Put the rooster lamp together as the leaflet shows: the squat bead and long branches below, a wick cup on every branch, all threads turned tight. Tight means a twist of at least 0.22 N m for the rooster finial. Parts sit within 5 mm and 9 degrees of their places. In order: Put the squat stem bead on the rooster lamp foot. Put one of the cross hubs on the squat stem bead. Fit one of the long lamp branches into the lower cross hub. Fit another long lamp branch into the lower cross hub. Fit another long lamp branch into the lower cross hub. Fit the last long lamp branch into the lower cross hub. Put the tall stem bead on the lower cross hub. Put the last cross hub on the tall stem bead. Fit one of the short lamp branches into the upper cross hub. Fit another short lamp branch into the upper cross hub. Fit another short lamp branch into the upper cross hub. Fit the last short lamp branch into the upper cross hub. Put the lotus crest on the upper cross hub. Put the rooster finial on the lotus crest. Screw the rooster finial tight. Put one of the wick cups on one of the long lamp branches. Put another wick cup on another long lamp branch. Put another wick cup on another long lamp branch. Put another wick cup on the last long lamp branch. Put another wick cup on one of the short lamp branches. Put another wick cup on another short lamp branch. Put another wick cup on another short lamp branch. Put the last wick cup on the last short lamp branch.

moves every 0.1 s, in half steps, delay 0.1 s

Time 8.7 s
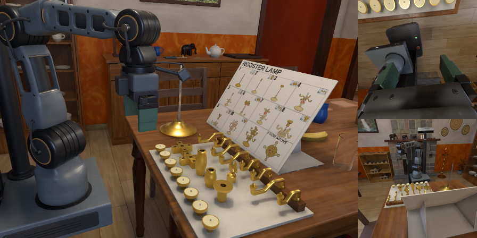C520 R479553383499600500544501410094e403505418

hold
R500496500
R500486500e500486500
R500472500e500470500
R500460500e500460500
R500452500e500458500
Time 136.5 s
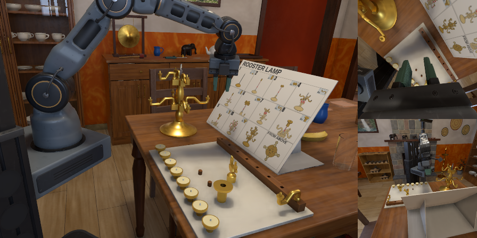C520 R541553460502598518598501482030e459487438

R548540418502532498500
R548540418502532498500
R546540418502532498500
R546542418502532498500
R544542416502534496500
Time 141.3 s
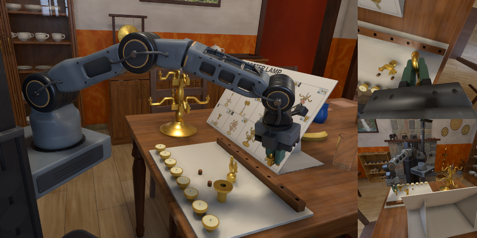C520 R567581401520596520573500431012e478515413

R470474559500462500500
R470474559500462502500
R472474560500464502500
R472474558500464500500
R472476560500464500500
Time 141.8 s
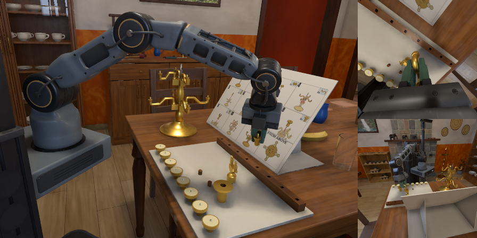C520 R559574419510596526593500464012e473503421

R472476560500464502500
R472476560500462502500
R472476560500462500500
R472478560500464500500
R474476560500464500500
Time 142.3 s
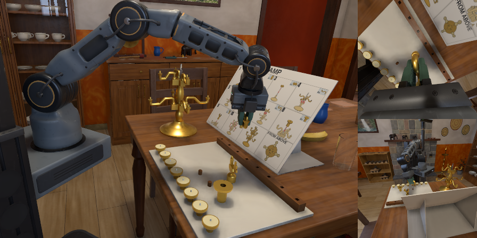C520 R552568434501596527600500496012e470498427

R474476560500464500500
R474476558500464500500
R474476558500464502500
R472476560500462502500
R474476560500462500500
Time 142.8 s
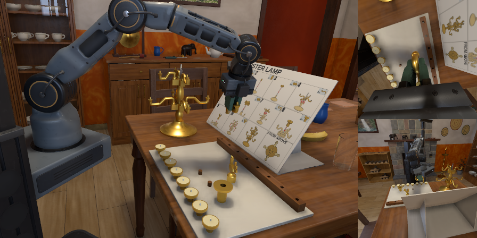C520 R544561452490596526594501534012e466494436

R474476558500464500500
R474476558500464500500
R474476560500464500500
R474476560500464500500
R476476558500464500500
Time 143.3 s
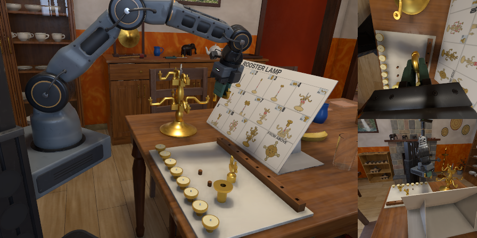C520 R537555467483596521579500561012e464492442

R476478558500464500500
R474478558500464500500
R474478558500462500500
R476476558502462500500
R476478558500464502500
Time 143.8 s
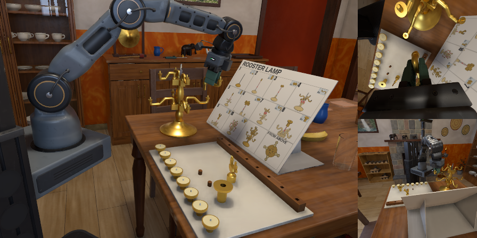C520 R530548485477596513549500587012e462493451

R474478560500464500500
R474478560500464500500
R476478558500464500500
R476480558500464500500
R474482560500464500500
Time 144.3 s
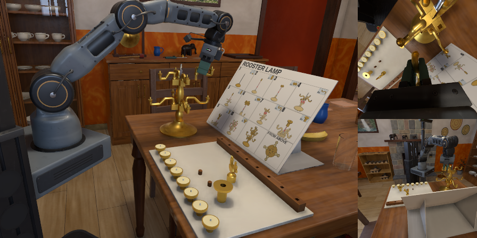C520 R524543499474596505520500598012e462496459

R474486560500464500500
R476492558500464500500
R479500548500468500500
R484510537502474500500
R490516523502482500500
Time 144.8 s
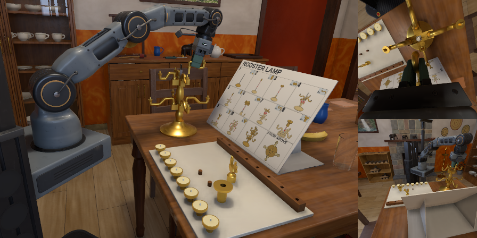C520 R517540516474596495484501599012e462504470

R495518512500488500500
R498512504500494500500
R500502500500498500500
hold
hold
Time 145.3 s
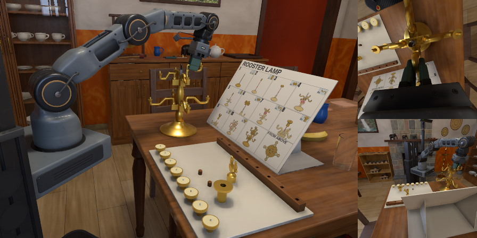C520 R516543518474596493476500597012e461505471

hold
hold
R500500500
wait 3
R502502500
R504506500
R502508500
R500508500
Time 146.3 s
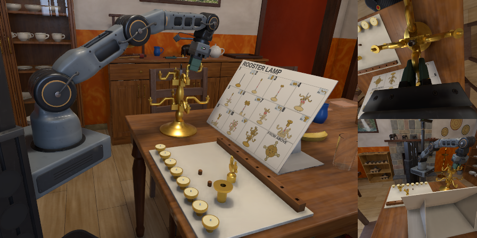C520 R516544518474596493476500597012e462505472

R500508500
R500510500
R500512500
R500512500
R500516500
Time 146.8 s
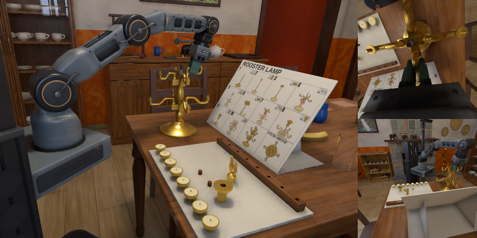C520 R516547518474596493476500597012e462505471

R500518500
R500516500
R500512500
R500506500
hold
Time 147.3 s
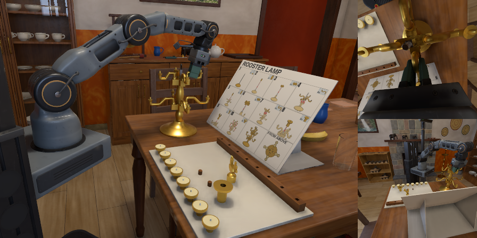C520 R516552518474596493476500597012e462505471

hold
R500502500500500500514
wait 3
R500502500500500500500
hold
hold
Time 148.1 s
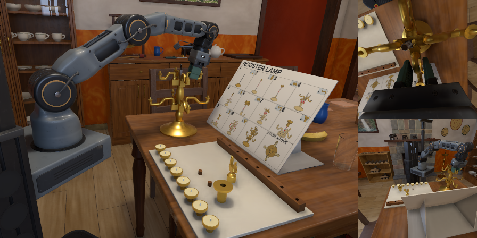C520 R516552518474596493476500597026e462505471

hold
R502492500
R504480500
R510464499500504500500
R514448497500508500500
R516438481500518498540
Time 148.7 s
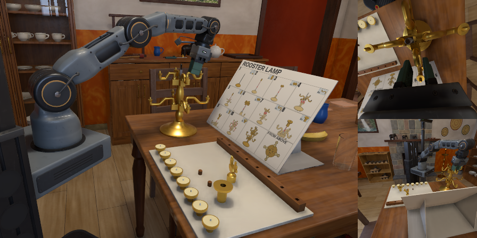C520 R518546518474596494478500597026e463506472

R516436457500528496540
R514444433500534496540
R514464417500536496540
R511482407500536496537
R509494404499536494500
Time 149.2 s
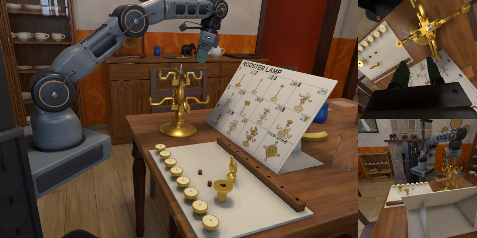C520 R522533502477597502506500600046e462498463

R511506405499534494500
R511516407498534496500
R509522406498536496500
R509528406496536496500
R509532408496536496500
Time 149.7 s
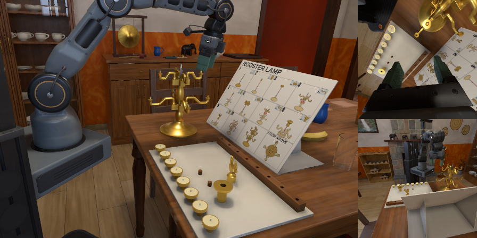C520 R525536476483598508540500592070e453485447

R511536411496536496500
R510540413496534496500
R510542413496534496500
R510546415496536496500
R508548414496536496500
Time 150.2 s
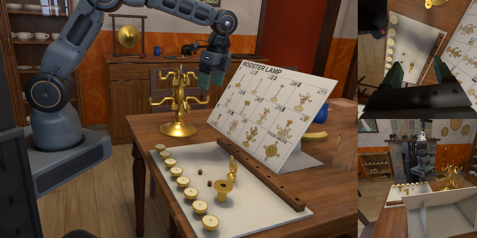C520 R527549449490599510571500571070e450481436

R508550416494534497500
R508550418494534497500
R508554418496536498500
R508556418496536498500
R508558420494536497500
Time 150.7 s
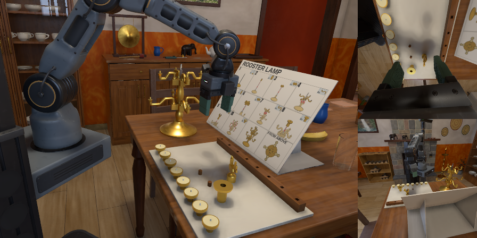C520 R529564426496600508590500543070e453483428

R507558422494536497500
R507560424494536497500
R507562424494534499500
R507564426494534499500
R507564428494536499500
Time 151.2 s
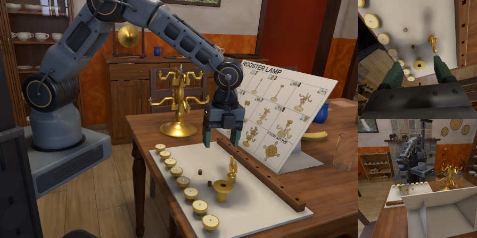C520 R531579407499600505599501513070e459488422

R506562434494534499500
R505556444496528500500
R504546460496522500500
R502532476496516500500
R499518488498508500500
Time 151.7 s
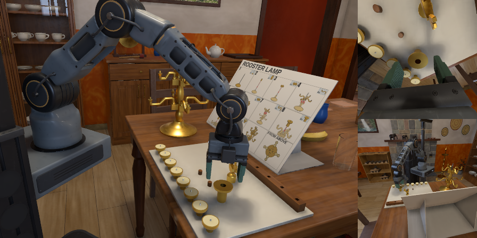C520 R533594392499600501599501486070e466496414

hold
R500500500
hold
R500500500
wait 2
R500514500
R500528502
